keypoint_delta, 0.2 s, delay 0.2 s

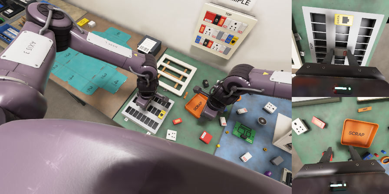R 272 627 229, 0 100 0, 54 0 84, 56. L 3 662 293, 0 100 0, -54 0 -84, 44. Base. Camera 716, 0 89 46, 100 0 0

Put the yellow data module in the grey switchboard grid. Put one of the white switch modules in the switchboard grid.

R500500499 L501497500493499490506500510 B500500500
